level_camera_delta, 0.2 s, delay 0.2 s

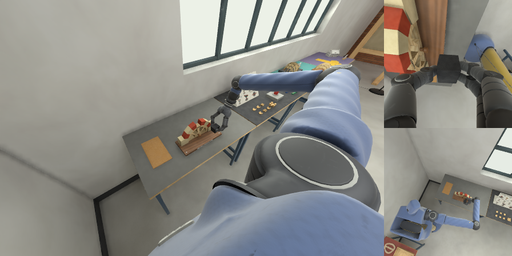R 178 701 695, -41 85 -32, 63 1 -78, 41, tips 0 -32 176, 15 31 178, -15 31 178. Base. Head -40 45. Camera 875, 0 72 70, 100 0 0

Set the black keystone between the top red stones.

R441438534499504501485t500514496i500489497m500489497 B500500500
